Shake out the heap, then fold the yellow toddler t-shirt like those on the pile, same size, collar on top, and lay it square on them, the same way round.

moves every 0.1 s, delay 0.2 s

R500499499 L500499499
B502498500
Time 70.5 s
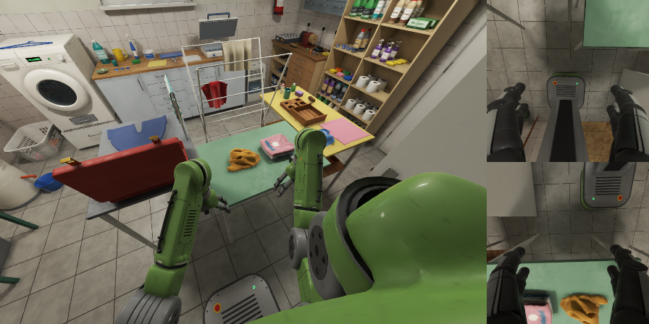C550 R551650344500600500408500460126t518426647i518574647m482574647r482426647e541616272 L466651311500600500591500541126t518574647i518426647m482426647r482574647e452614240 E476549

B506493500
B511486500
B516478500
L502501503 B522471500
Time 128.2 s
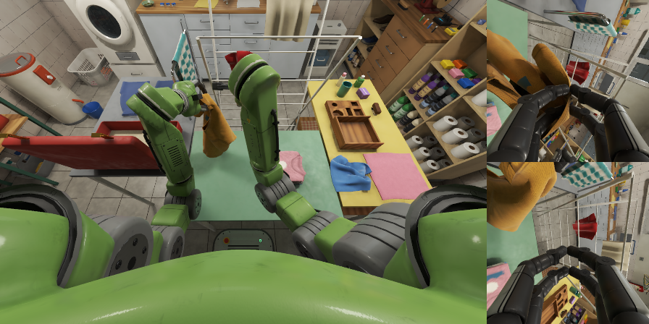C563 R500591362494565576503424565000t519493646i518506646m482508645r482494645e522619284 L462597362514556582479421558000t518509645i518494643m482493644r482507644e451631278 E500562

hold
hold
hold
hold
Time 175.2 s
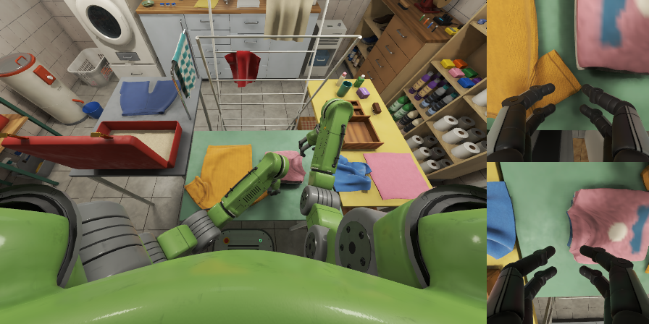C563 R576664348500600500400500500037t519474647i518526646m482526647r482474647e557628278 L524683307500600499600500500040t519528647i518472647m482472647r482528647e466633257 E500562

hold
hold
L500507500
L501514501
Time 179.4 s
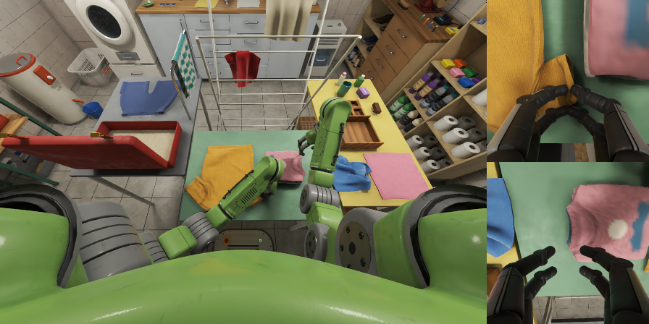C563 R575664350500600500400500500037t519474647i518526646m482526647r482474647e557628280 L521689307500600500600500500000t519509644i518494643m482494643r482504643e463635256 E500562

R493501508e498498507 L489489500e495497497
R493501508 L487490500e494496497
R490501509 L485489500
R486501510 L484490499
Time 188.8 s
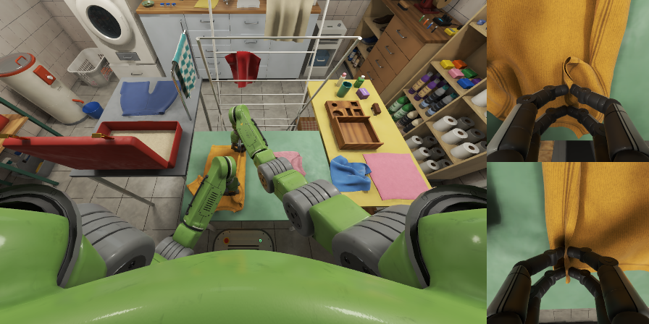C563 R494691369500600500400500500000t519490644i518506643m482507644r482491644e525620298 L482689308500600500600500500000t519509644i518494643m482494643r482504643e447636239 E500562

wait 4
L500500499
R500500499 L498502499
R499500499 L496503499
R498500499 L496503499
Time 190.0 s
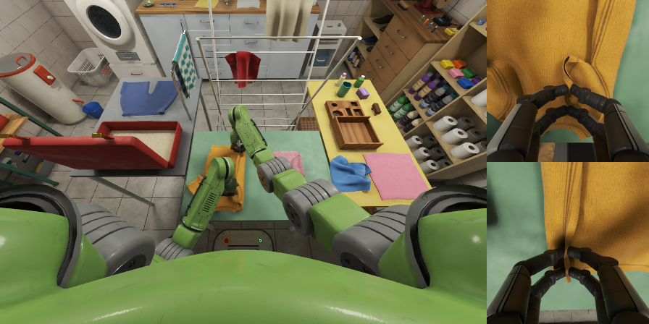C563 R493691369500600500400500500000t518490644i518506643m482507644r482491644e524620299 L480690308500600500600500500000t519509645i518494643m482494643r482504643e447636238 E500562

R498499499t500502500i500499500m500498499r500504499 L498499500t500499499i500501500m500501500r500501500
R497499499t500494501i500509502m500508502r500494502 L498499499t500507502i500491503m500490503r500511503
R497499499t500494502i500510503m500510503r500493503 L498499499i500490503m500491503r500510503
R497498499t500490501i500514502m500513502r500488502 L498499499t500511502i500486503m500488503r500512503
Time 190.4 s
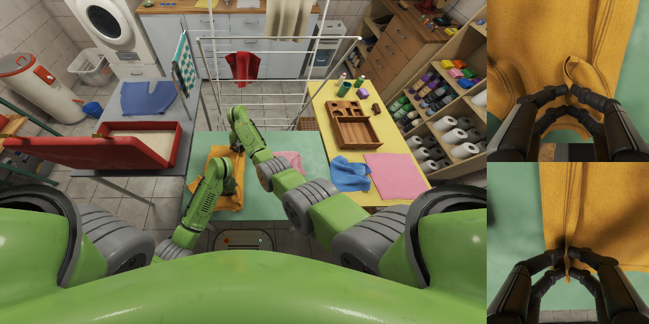C563 R492691369500600500400500500000t518490645i518506644m482507644r482491644e523620299 L479690308500600500600500500000t519510645i518493644m482494644r482505644e447636238 E500562

R498498499t500496501i500506501m500506501r500495501 L497499499t500503500i500495501m500495501r500505501
R497498499t500495500i500506500m500506500r500494500 L497499499t500506500i500493500m500492500r500508500
R497499499t500498500i500503500m500502500r500497500 L497499499t500501500i500498500m500497500r500503500
R496498499t500497500i500504500m500503500r500496500 L497499499t500505500i500495500m500495500r500506500
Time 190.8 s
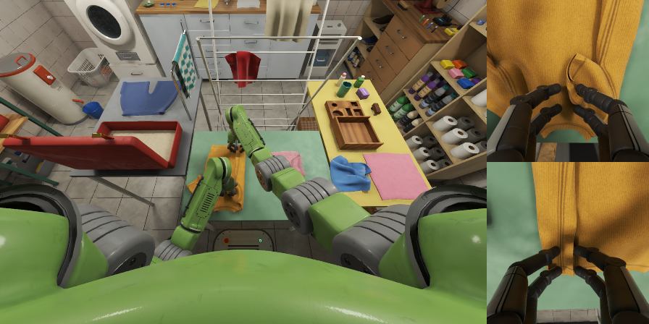C563 R491691370500600500400500500021t519481646i518519646m482519647r482482647e523619299 L477690308500600500600500500022t519519647i518481647m482483647r482517647e447636237 E500562

R496496499t500498500m500502500 L496497499t500502500i500498500r500503500
R496494499t500498500m500502500r500498500 L495495499t500504500i500496500m500496500r500504500
R495494499t500498500i500502500m500502500r500498500 L494494499t500502500
R495493499 L493493499t500502500i500497500m500497500r500503500
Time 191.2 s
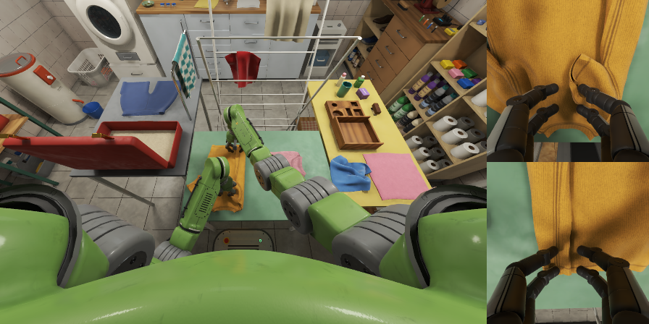C563 R489690369500600500400500500028t518478647i518522646m482522647r482478647e522618300 L476689308500600500600500500029t519523647i518477647m482478647r482523647e447636236 E500562

R495493499t500498500m500502500 L492493499t500502500i500498500
R495492499t500499500 L491493499
R495492498t500499500i500501500r500499500 L490492500i500499500m500499500r500501500
R495492497 L489491500i500499500r500501500
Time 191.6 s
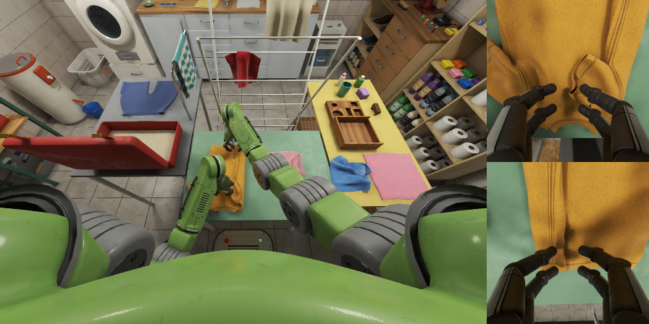C563 R486687370500600500400500500032t518476647i518524647m482524647r482476647e520617300 L472686308501600500600499500036t519526647i518474647m482474647r482526647e447634235 E500562

R495491497t500499500i500501500m500501500r500499500 L487491500t500501500i500499500m500499500r500501500
R495490498 L485490500
R495489497t500499500i500501500m500501500r500499500 L483490500i500499500m500499500r500501500
R495489496 L482489500m500499500
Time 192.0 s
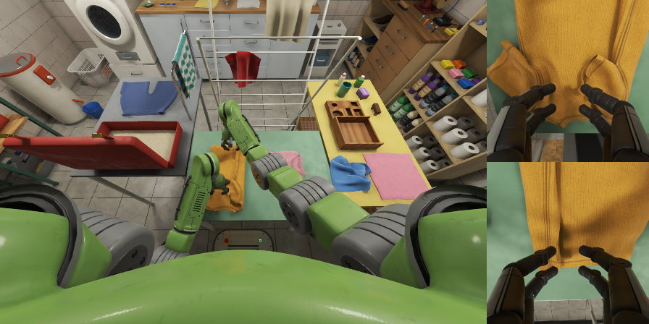C563 R484684369500600500400500500034t518475647i518525647m482525647r482475647e519616300 L467683308501600500600499500037t519527647i518473647m482473647r482527647e447633234 E500562

R495489496 L483489500
L489494500499500501500
L497498500
R501499499
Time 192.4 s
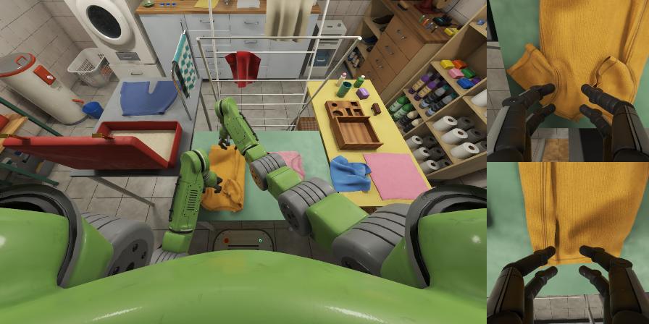C563 R481679368500600500400500500036t518474647i518526647m482526647r482474647e518616300 L459678309501600500600499500039t519527647i518472647m482472647r482527647e448631233 E500562

hold
hold
hold
R501500498 L500499498
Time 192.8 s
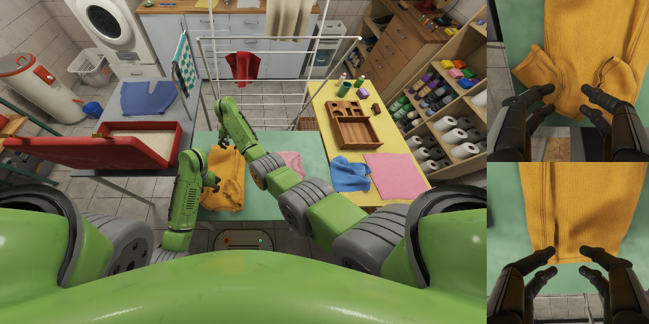C563 R481679368500600500400500500036t518474647i518526647m482526647r482474647e518616300 L459678308500600499600500500039t519527647i518472647m482472647r482528647e448631234 E500562

R500500496 L500499496 B502500500
R500499493 L500499494 B505500500
R501499491 L501500492 B508499500
R501500491 L501500490 B510499500
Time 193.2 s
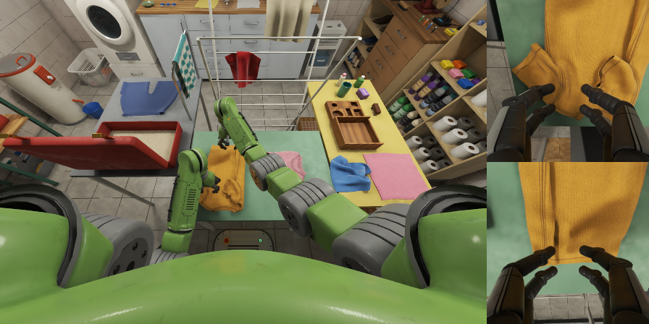C563 R481679367500600500400500500036t518474647i518526647m482526647r482474647e518616299 L458678308500600500600500500039t519527647i518472647m482472647r482528647e448631233 E500562

R500500488 L500500488 B512499500
R500500486 L500500485 B514500500
R500500484 L500499484 B515499500
R499499484 L500500484 B515499500
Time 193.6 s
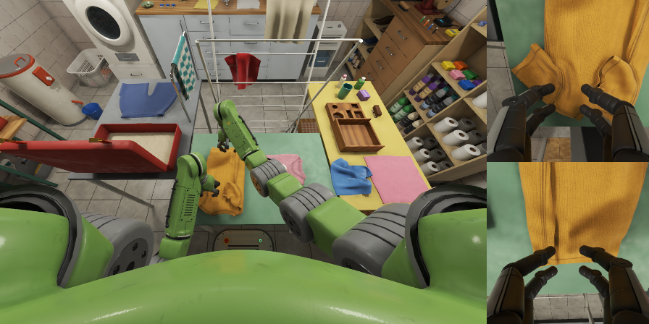C563 R481679362500600500400500500036t518474647i518526647m482526647r482474647e519621294 L458678302500600500600500500039t519527647i518472647m482472647r482528647e447630227 E500562

R500499484 L500500484 B515499500
R500500484 L500499485 B514500500
R500500485 L500500486 B513499500
R500499487 L500500487 B512499500
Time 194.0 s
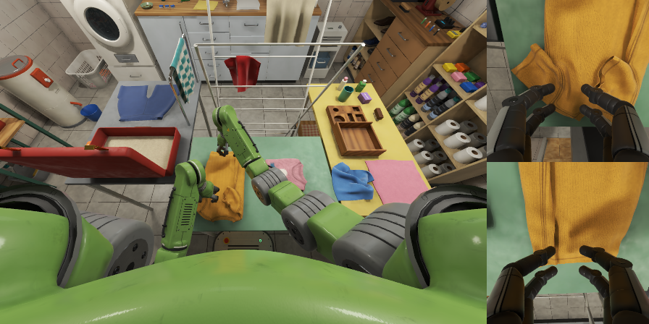C563 R480680355500600500400500500036t518474647i518526647m482526647r482474647e520625289 L458678296500600500600500500039t519527647i518472647m482472647r482528647e446629221 E500562

R500499489 L500500488 B511499500
R501499492 L500499491 B508500500
R500499494 L500499493 B506500500
R500500495
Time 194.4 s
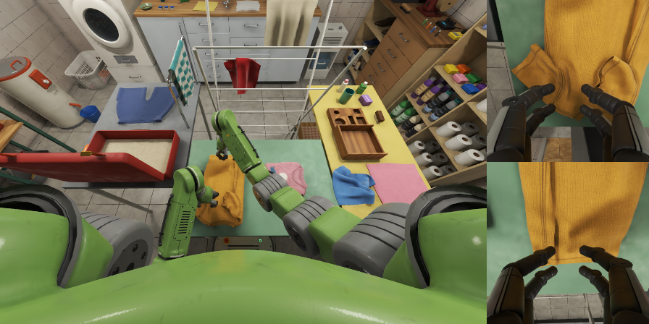C563 R480679351500600500400500500036t518474647i518526647m482526647r482474647e521627286 L457678292500600500600500500039t519527647i518472647m482472647r482528647e445628217 E500562

hold
L501500498
hold
hold
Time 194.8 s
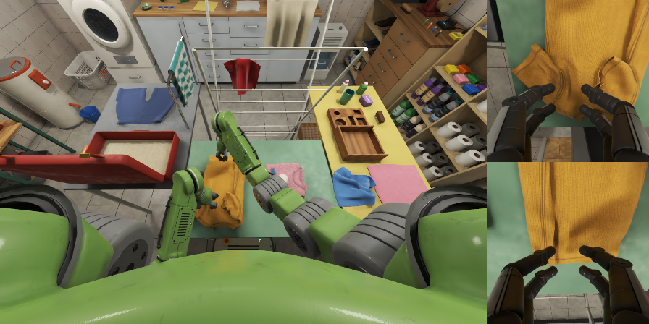C563 R480680350500600500400500500036t518474647i518526647m482526647r482474647e522628285 L457678291500600500600500500039t519527647i518472647m482472647r482528647e445628216 E500562

hold
R492501499m500501500r500499500 L493502502
R484502499 L486503503
R481503499 L483504504
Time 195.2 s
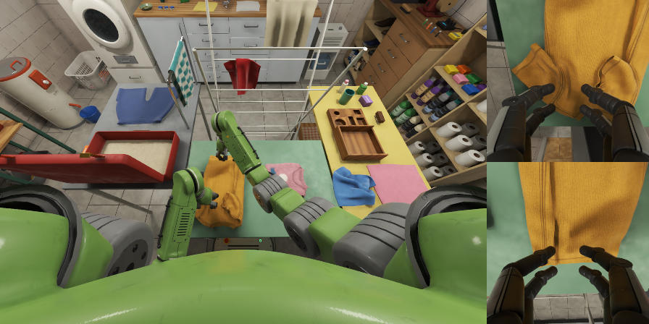C563 R480680350500600500400500500036t518474647i518526647m482526647r482474647e521628286 L457678291500600500600500500039t519527647i518472647m482472647r482528647e445628216 E500562

R481502499t500499500i500501500m500501500 L483504504
R481502498 L483504504
R482502499 L485503504
R490502499e494495502 L491501502e504507504
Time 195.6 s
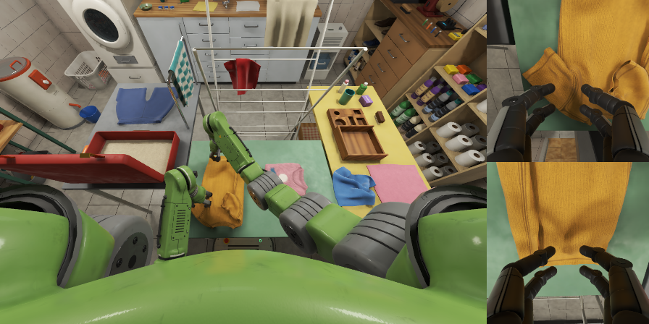C563 R470681350500600500400500500037t518473647i518526647m482527647r482474647e516624288 L449681293501600499600499500039t519527647i518472647m482472647r482528647e450628217 E500562

Re498498501 Le501512502
R501499498e501499500 Le500514502
Re500501500
L501500499
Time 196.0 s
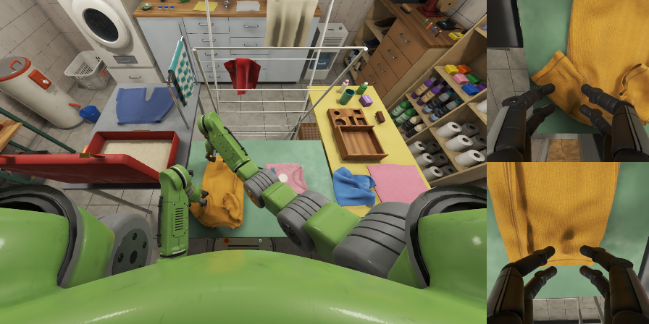C563 R468682350500600500400500500037t518473647i518527647m482527647r482474647e514622288 L446681294500600500600500500039t519527647i518472647m482472647r482528647e452630218 E500562

R496500499i500501500r500499500 L496501501
R487502499 L489502503
R501499499t500499500m500501500 L501500499
L507498497
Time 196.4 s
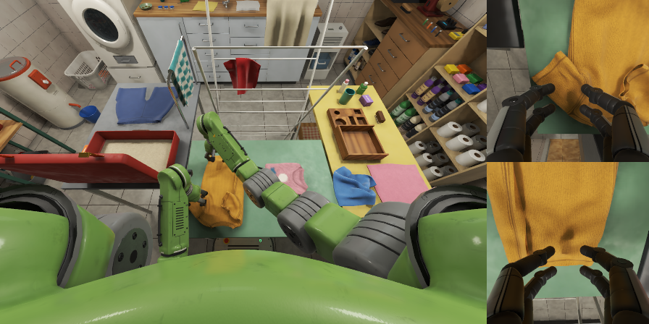C563 R466681350500600500400500500038t518473647i518527647m482527647r482473647e514622289 L445681294500600500600500500039t519527647i518472647m482472647r482528647e451632219 E500562

hold
R501499499
hold
hold
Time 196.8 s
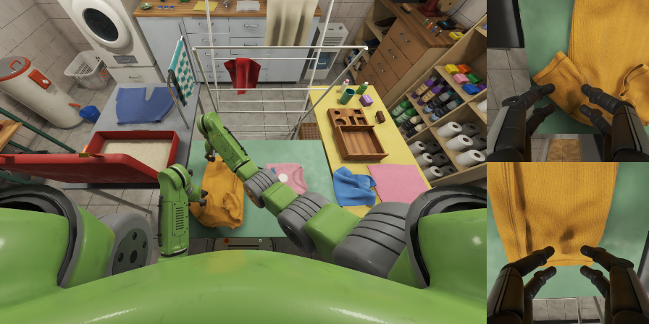C563 R467681350500600500400500500039t518472647i518527647m482528647r482473647e514622288 L445680294500600500600500500039t519527647i518472647m482472647r482528647e451632219 E500562

hold
Re500499500 Le500509502
Re500498500 Le500514503
Re500498500 Le500513504
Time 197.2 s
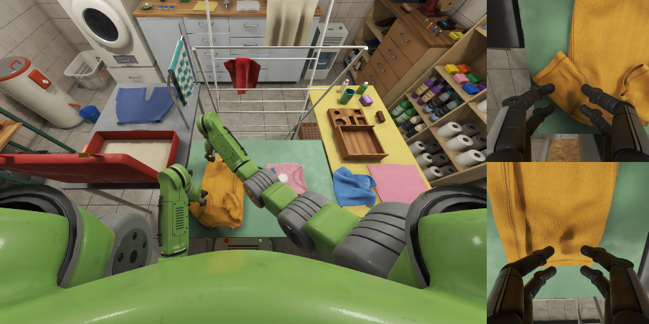C563 R467681350500600500400500500039t518472647i518527647m482528647r482473647e514622288 L445681294500600500600500500039t519527647i518472647m482472647r482528647e452632219 E500562

hold
hold
hold
hold
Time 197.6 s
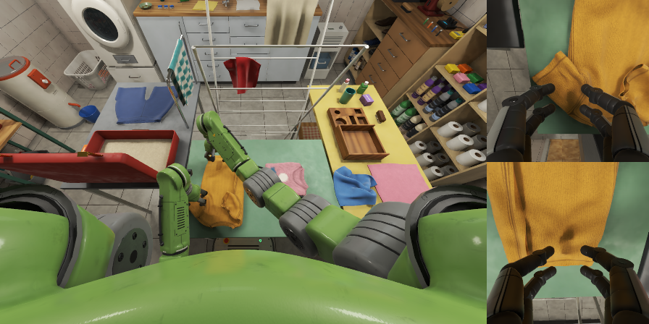C563 R467680350500600500400500500039t518472647i518527647m482528647r482473647e514620288 L445679294500600500600500500039t519527647i518472647m482472647r482528647e451636220 E500562

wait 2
Re500499500 L501500499e500506502
R500499499 L500500499e500507503
R496500499 L497501500
R493501499 L494502501
R492502499 L493503502
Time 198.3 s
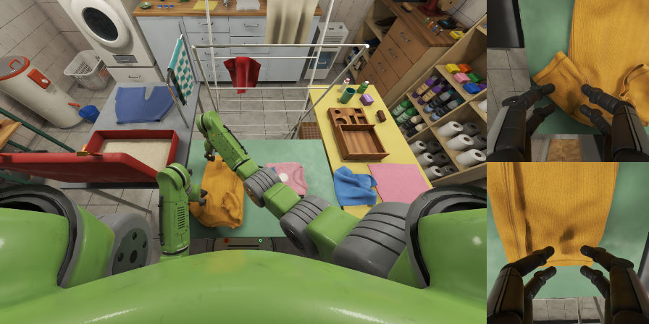C563 R467680350500600500400500500039t518472647i518527647m482528647r482473647e514620288 L445679294500600500600500500039t519527647i518472647m482472647r482528647e452637220 E500562

R491502499 L493504502
R491501499 L492504502e503497502
R492501499 L492503502
R492501499 L493502501
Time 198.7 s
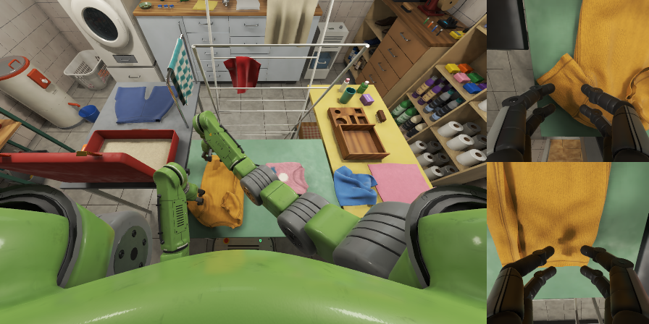C563 R463680350500600500400500500039t518472647i518527647m482528647r482473647e511618290 L442680295500600499600500500039t519527647i518472647m482472647r482528647e453637222 E500562

R492502498 L493503501
R492501499 L493503502
R492501499 L493503502
R492501499 L493503502
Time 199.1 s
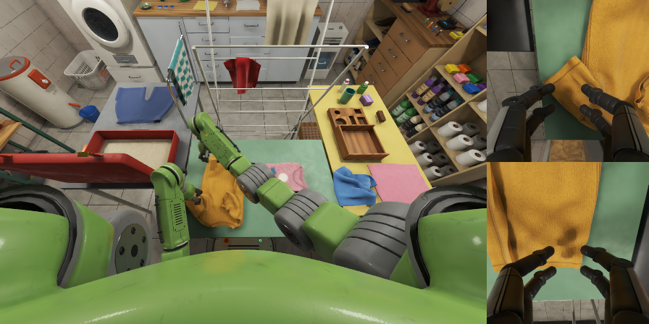C563 R459682350500600500400500500039t518472647i518527647m482528647r482473647e509616291 L438683296500600499600500500039t519527647i518472647m482472647r482528647e454638223 E500562

R492501499 L494502502
L496501500
hold
R501499498 L501499499
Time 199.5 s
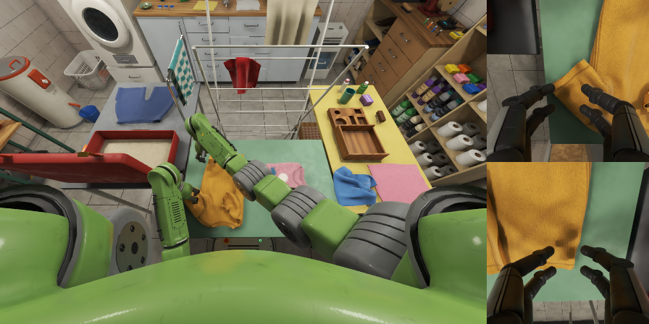C563 R455683350500600500400500500039t518472647i518527647m482528647r482473647e506614292 L435685297500600500600500500039t519527647i518472647m482472647r482528647e455638225 E500562

hold
hold
R500500500 L500500500
R498504500500500499500 L498504500501500499500
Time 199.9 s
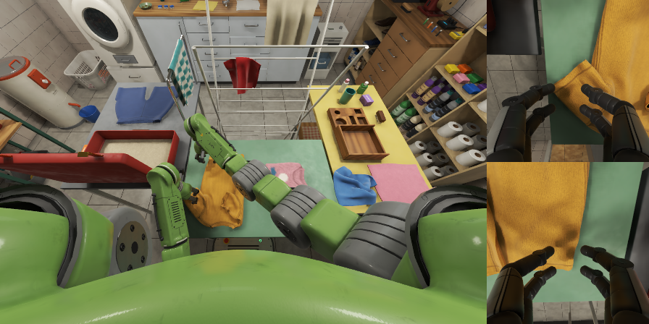C563 R455683349500600500400500500039t518472647i518527647m482528647r482473647e506614292 L435685297500600500600500500039t519527647i518472647m482472647r482528647e455638225 E500562

R496508500500500497500 L497508500
R496510500500500497500 L497509500500499498500
R496509501500500497500 L497508500500500497500
R498509500500500497500 L497507500
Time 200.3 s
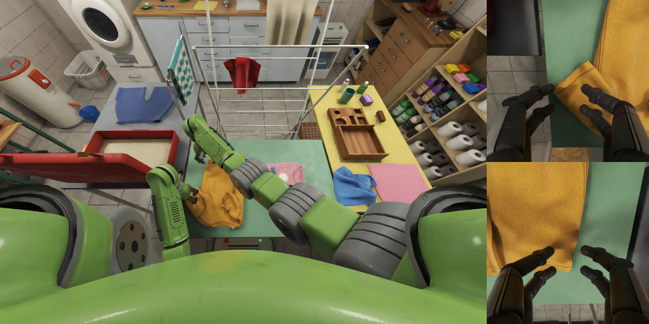C563 R453685350502600500400502500039t518472647i518527647m482528647r482473647e503611293 L434686298501600500600499500039t519527647i518472647m482472647r482528647e455639225 E500562

R499507499501500498500 L499507499500500498500
R500506498501500499500 L500506499
R501505499 L501505499
R501504499 L501504499
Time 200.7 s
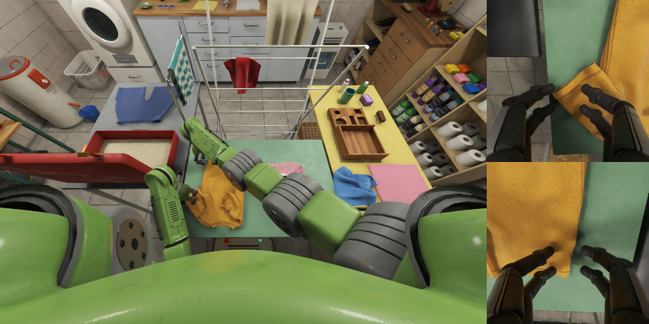C563 R452690350507600500400507500039t518472647i518527647m482528647r482473647e499604296 L433691298505600500600495500039t519527647i518472647m482472647r482528647e456640226 E500562

R501504499 L501503499
R502504499i500501500 L501503499i500499500
hold
hold
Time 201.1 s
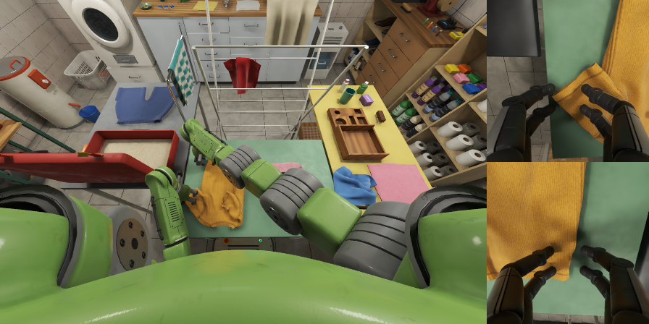C563 R452692350506600500400506500039t519472647i518527646m482527646r482473647e497602298 L432692298505600500600495500039t519527647i518473647m482473646r482528647e456640227 E500562

Rm500502501
Rt500502500i500498500m500498500r500504499 L502503499t500497499i500502500m500502500r500497499
R503503498t500507498i500491498m500491498r500511497 L503503499t500493498i500509498m500509498r500490498
R504503498t500515496i500480494m500480494r500522493 L503502499t500486496i500519494m500519494r500480494
R504502499t500523492i500470488m500469488r500531487 L504502499t500479492i500530488m500530488r500471488
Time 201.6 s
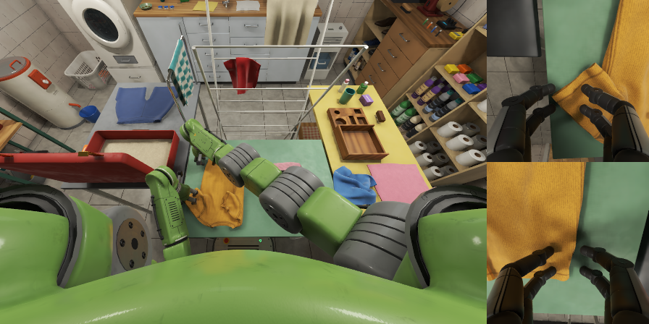C563 R452692351506600500400506500037t519473647i518526646m482526646r482474647e497602298 L432692299504600500600496500036t519526646i518473646m482473646r482526646e456640227 E500562

R504501499t500522492i500472487m500471487r500529486 L503500499t500479491i500529486m500529486r500471486
R504500498t500512496i500485494m500484494r500516494 L503499499t500488496i500516494m500516494r500484494
R504499498t500507499i500492499m500488497r500512497 L503499499500500501500t500493499i500508499m500511498r500489497
R504499498500500501500t500504500i500496500m500493498r500507498 L503499499t500495500i500506500m500508499r500492499
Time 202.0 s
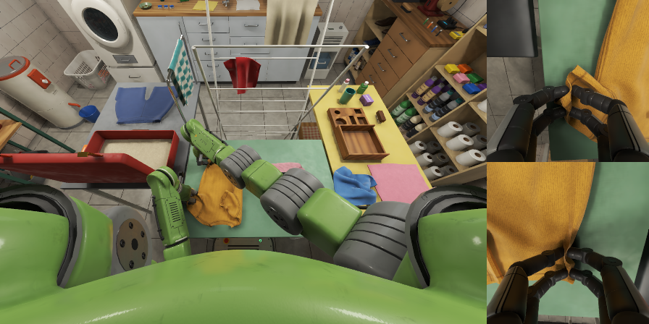C563 R453692350507600500400507500000t519489642i518506640m482508641r482493641e498603297 L433693298505600500600495500000t519510641i518495639m482492640r482508640e456640226 E500562

R504501498i500495500m500492498r500508498 L503499499t500493498i500507498m500510497r500490497
R504501499t500503500i500498500m500495499r500505499 L503500499t500494499i500505499m500507498r500492498
R504501499t500505499i500494499m500492498r500508498 L503500499501500501500m500508497r500491497
R505501499500500501500 L503500499i500505499m500508498r500492498
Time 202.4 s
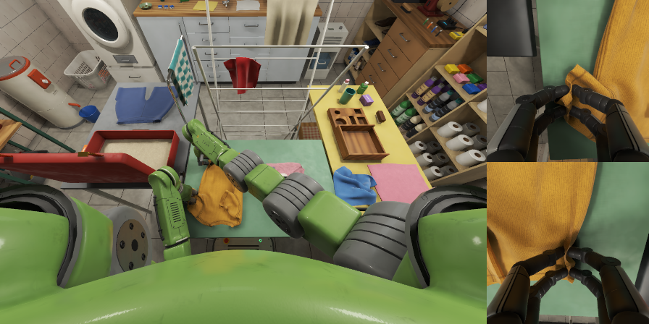C563 R454692350506600500400506500001t519490644i518507642m482509643r482493643e500607296 L434692298504600500600496500000t519510644i518494642m482492643r482508643e456640226 E500562

R505502498t500510496i500487495m500485493r500515493 L503501499500500501500t500491496i500511495m500514494r500487494
R505502498i500488495m500485493r500514493 L503501499i500511495m500513494r500487494
R504502499500500501500t500516493i500480490m500477488r500522488 L503501499t500485493i500519490m500521489r500479489
R504502499t500517491i500478488m500475486r500524486 L503501499500500501500t500484492i500521489m500523488r500477487
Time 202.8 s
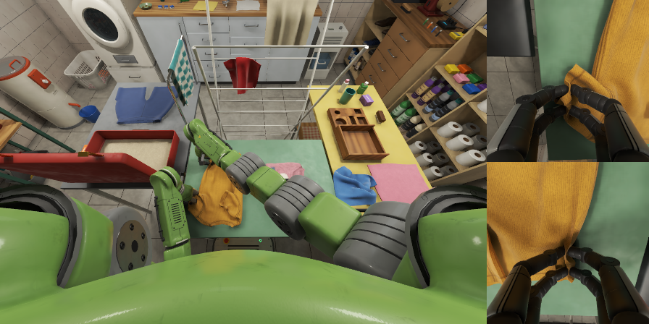C563 R454692350505600500400505500000t519490644i518507643m482509644r482493644e502609295 L435692298503600501600497500000t519509644i518494643m482492644r482508644e455640225 E500562

Rt500520490i500474485m500471483r500528483 Lt500481489i500525485m500528484r500473483
R503502499t500520489i500473484m500470482r500529482 Lt500480489i500527484m500529483r500472483
hold
Ri500472484r500530482
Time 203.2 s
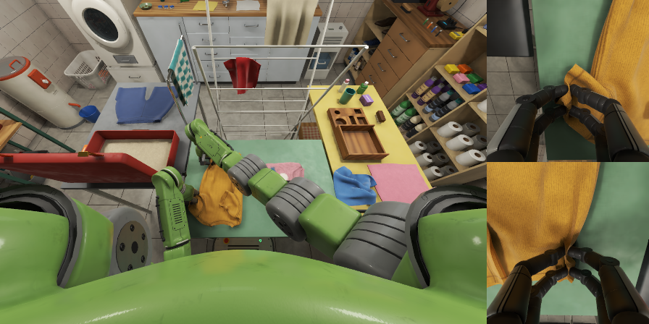C563 R455692350504600500400504500000t519491645i518507643m482508644r482493644e503610295 L436692298502600501600498500000t519508644i518494643m482492643r482508644e455640224 E500562

Lr500471482
hold
Rt500521488i500472483
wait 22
R503500499500500501500 L503497499
R503498499 L505492499
R503497498 L506489499501500500500t500479488
R502495499501500501500 L507489499502500500500
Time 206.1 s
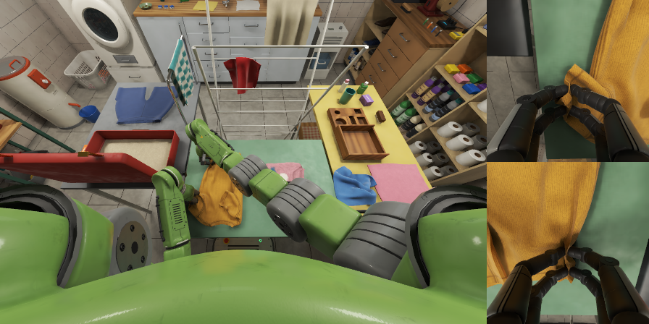C563 R456691350503600500400503500000t519491645i518506643m482508644r482493644e504611294 L437691298502600500600498500000t519509645i518494643m482492644r482508644e455639224 E500562

R502495499 L508490498
R502495499500500501500 L509490498501500500500
R502496499 L510490498502500499500
R503495499 L511490498502500499500
